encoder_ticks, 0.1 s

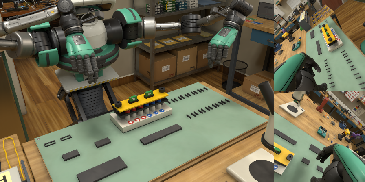R joints 133 56 -88 126 85 -91 72, 446 -142 1100, 2 0 -100, 100 -5 2, 45, tips 15 17 124, 23 76 125, 6 76 125, -10 40 66, -21 39 59. L joints 100 62 -62 74 116 -98 -57, 529 334 1064, 0 0 -100, -20 98 0, 19, tips 15 -23 124, 15 -70 125, 6 -43 75, -10 -40 66, -21 -39 60. Torso joints 195. Base. Camera 1207 -392 1475, -76 43 -49, 50 87 -3
3564,2690,1041,3479,3015,1013,2865,45,15,17,124,23,76,125,6,76,125,-10,40,66,-21,39,59,3182,2749,1342,2893,3367,930,1396,19,15,-23,124,15,-70,125,6,-43,75,-10,-40,66,-21,-39,60,195,0,0,2048

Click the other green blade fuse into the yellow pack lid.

3548,2802,1049,3524,3016,1014,2804,45,15,17,124,23,77,125,7,77,125,-10,40,66,-21,39,59,3183,2749,1342,2894,3367,930,1396,19,15,-23,125,15,-71,126,6,-43,75,-10,-40,67,-21,-39,59,195,0,0,2048
